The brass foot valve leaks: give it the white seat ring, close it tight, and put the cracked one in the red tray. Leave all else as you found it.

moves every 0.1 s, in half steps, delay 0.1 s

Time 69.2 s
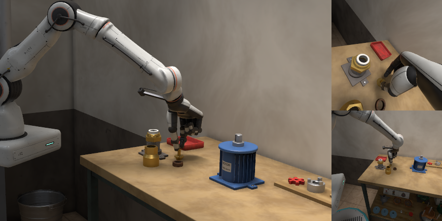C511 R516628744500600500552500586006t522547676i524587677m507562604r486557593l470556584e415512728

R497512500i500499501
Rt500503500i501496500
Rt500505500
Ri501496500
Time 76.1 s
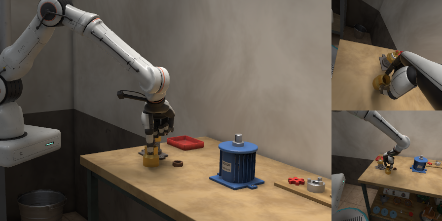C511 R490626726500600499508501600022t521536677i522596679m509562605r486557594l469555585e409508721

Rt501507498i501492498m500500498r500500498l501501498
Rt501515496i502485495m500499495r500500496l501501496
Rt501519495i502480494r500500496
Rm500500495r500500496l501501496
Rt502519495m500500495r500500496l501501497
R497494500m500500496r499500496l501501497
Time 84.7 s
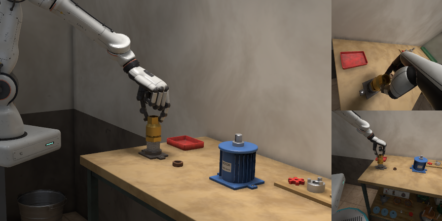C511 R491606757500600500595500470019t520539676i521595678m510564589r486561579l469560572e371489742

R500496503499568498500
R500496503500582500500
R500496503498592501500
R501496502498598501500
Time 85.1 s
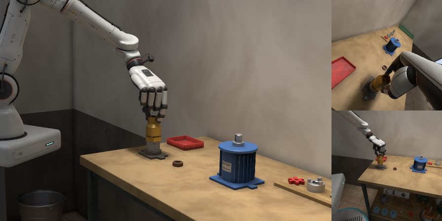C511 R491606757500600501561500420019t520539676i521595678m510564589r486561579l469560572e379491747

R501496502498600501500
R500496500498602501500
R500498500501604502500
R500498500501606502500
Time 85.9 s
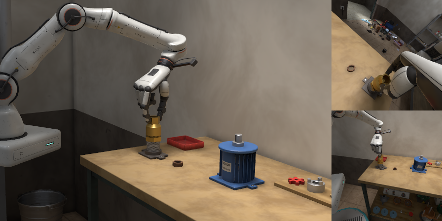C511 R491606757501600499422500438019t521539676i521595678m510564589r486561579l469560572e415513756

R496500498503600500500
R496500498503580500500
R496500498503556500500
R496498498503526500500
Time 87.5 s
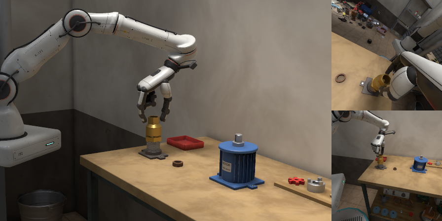C511 R491606757500600501410500456033t521528676i521603678m510562596r486558583l469557575e421519753

R498496501497396500500m499500506l501499508
R499494498497396500500r500500503
R499494498497396500500m500500503r500500503l500500503
R498494501497396500500r500500503l500500502
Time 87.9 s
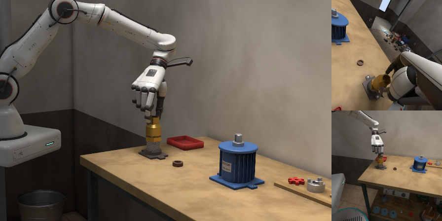C511 R491606757499600501458500409034t521528676i521605678m509561603r486558588l470555583e408507757

R497496502499394498500r500500503
R498496501500396497500r500500503
R498494501500398497500l501500500
R496494501500402497500r500499502
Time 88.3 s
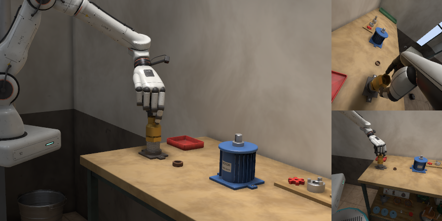C511 R491606757498600500535501406034t521528676i521605678m509561605r486558592l469555585e389495752

R496496501500406497500
R497498500500408497500
R499496498502426496500
R498494497502452496500
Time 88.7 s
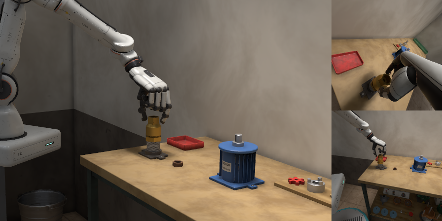C511 R491606757498600499591501459034t521528676i521605678m509561605r486557594l470555585e374490744

R499496498503466498500
R499498498502470499500
R498498497502470499500
R498496497502470499500
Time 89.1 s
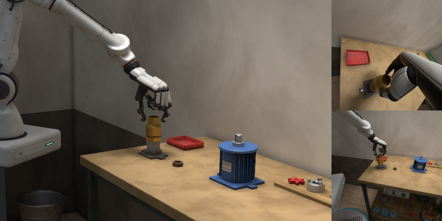C511 R491606757499600499599501486034t521528676i521605678m509561605r486557594l470555585e370489742

R499496496502472499500
R499498498502472499500
R499498498502472499500
R499498498502474499500
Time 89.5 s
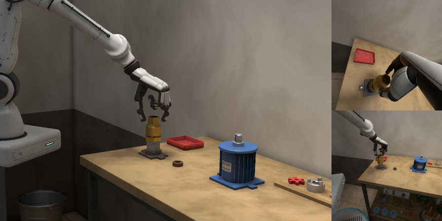C511 R491606757500600499600500508034t521528676i521605678m509561605r486557594l470555585e370489741

R499498498503474500500
R499498498501474502500
R499498498500472500500
R497498500503472500500
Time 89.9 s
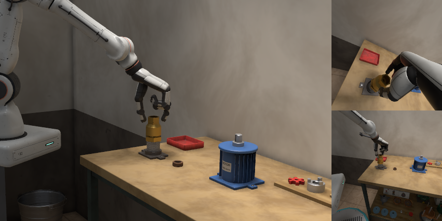C511 R491606757500600499596501528034t521528676i521605678m509561605r486557594l470555585e371489740

R498500497503470500500
R499498498501462502500
R499498498500452500500
R499500498503450500500
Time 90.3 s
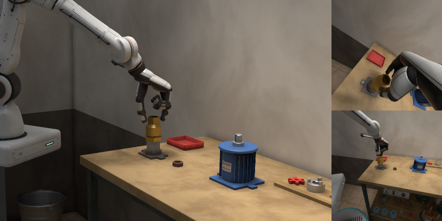C511 R491605757500600499585501553034t521528676i521605678m509561605r486557594l470555585e375490738

R497500500501446502500
R496500498501430502500
R496500498501416502500
R499500496501406504500
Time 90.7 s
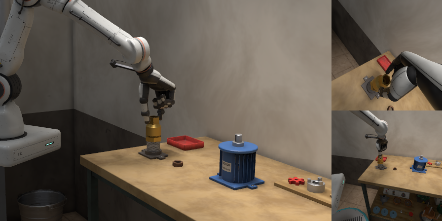C511 R491605757501600499558500581034t521528676i521605678m509561605r486557594l470555585e385493736

R499500498499400506500t500502500i500498500
R498502497499404506500t500505500i500495500
R496502498499418506500
R496500498499436506500t500504500i500495500
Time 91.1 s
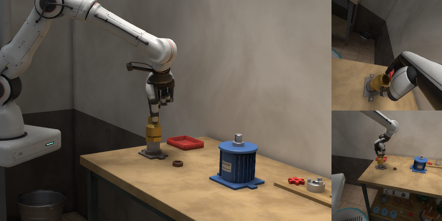C511 R492605757502600500482501598029t521531676i521602678m509561605r486557594l470555585e403502734

R496500498499456506500t500504500i500495500
R496500498498476504500i500495500
Rt500504500i500495500
R496500498498502504500t500504500i500495500
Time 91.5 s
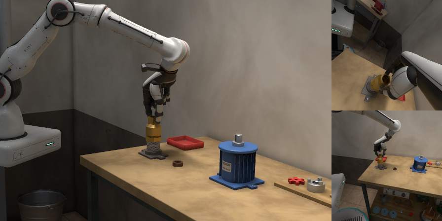C511 R492605757501600500455500589023t521535677i522597678m509561605r486557594l470555585e412508735

R496498498500508503500t500499500i500494500
R497498500500524500500t501505499i501494498m500500499r500500499l500500499
R499498498500544500500t502513497i502487496m500500496r500500496l501500497
R498498497500570500500t502521495i502481494m500500495l501501496
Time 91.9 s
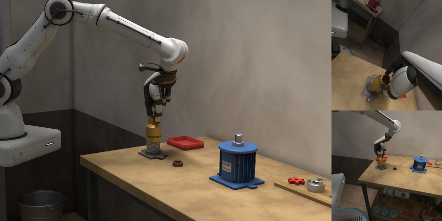C511 R491606758500600500467500594021t521536677i522594678m509561605r486557593l470555584e411507735

R498498497500594497500i502482495m500500495r500500496l501501496
R496496498501602494500i502482495m500500495r500500496l501501496
R496496498501602494500m500500496r500500496
R496496498501594494500t503520495m500500496r500501496l500501497
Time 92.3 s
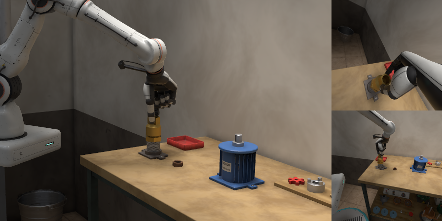C511 R492606757498600500533501594019t520537676i522593678m509562598r486557587l470556579e396498734

R496496498499582496500m500500496r499501496l500501497
R496496498499572496500m500500496r499501496l500501497
R494496499499558496500m500500496r499501496l500501497
R494496499499542496500
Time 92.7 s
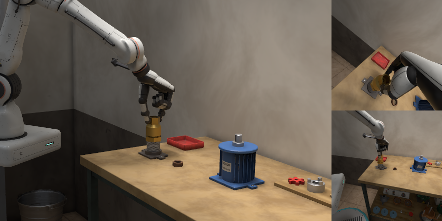C511 R492606757498600501581501559019t520538676i522594678m509562592r486558582l470558575e380491737

R497496500498534497500m500502498r500502498l500501498
R497496500499532498500
R497496500499532498500
R496496501499532498500m500501499r499502499
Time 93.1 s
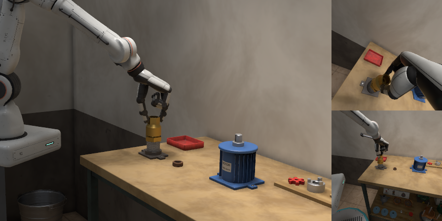C511 R491606757499600501593501536020t521538676i522594678m509563590r486560580l469559573e374490739

R496496501499532498500
R497496500499530498500
R497496500499528498500
R497496502499526498500
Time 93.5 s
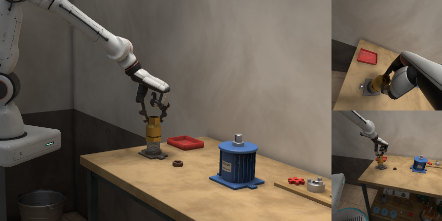C511 R491606757499600501599501516020t520538676i522594678m509564589r485561579l469559572e371489740

R497496502499526498500
R497496502497528500500
R497496500498528501500t506519496i503481495
R498496501500528500500
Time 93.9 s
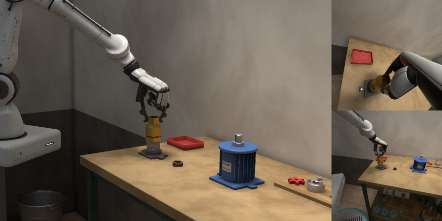C511 R491606757500600500600500493020t519538676i521594678m509564589r485561579l469559572e370489741

R497496502499534498500
R497496502499544498500
R498496501499550498500
R500496503499552498500
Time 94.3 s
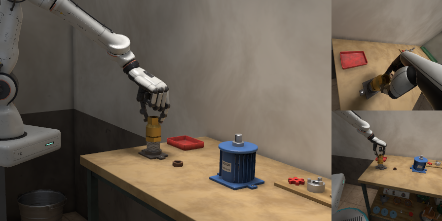C511 R491606757500600501594500465020t521539676i522595678m509564589r485561579l469559572e371489742

R500496503500562500500
R501496502500580500500t503517495i503479494
R501496502498594501500
R500496503498598501500
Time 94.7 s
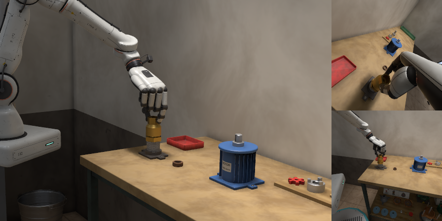C511 R491606756500600501570500429020t522538676i522594678m509564589r485561579l469559572e378491747

R500496503498600501500
R498496501498602501500
R500498500501606502500
R500498500501606502500
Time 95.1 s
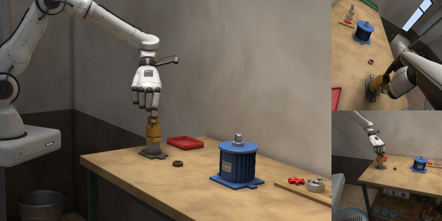C511 R491606757501600500493500400020t522538676i522594678m509564589r485561579l469559572e396499755

R499498498501608502500
R497498500501608502500
R497498500503606500500
R499500498503606500500
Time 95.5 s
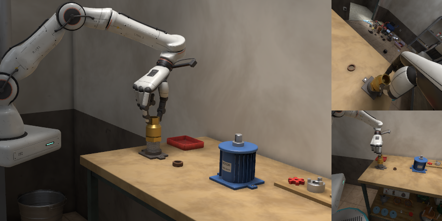C511 R491606757500600499423500436020t522538676i522594678m509564589r485561579l469559572e415513757

R499500498503600500500
R498500497502586499500
R496498498502560499500
R496498498503530500500
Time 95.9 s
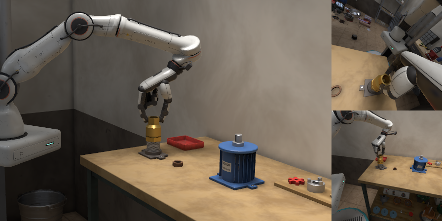C511 R491606757500600499400500493020t522538676i522594678m509564589r485561579l469559572e424521750

Rt503520495i502482495
R496498498502502499500
hold
hold
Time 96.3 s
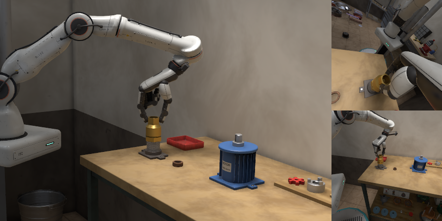C511 R491606757500600499400500507020t522537676i521593678m509564589r485561579l469559572e424521748

R499498498500498500500t501512497i501489497
R500498500500494500500t500502500i500498500
R500498500500492500500t500499500i500501500
R497498500500488500500t500498500
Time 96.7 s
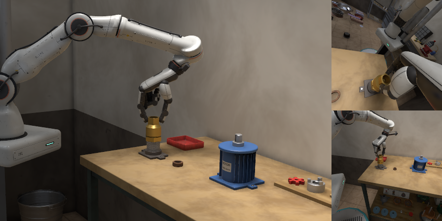C511 R491606757500600500400500504022t522537676i521595678m509564589r485561579l469559572e424521748

R496500498500478500500t500498500i501501500
R496498498500466500500t500497500i501502500
R496498498499448498500t499493500i500508500m500499505r500498503l501498503
R496496501499428498500i500508500m500498510r500499505l501496504
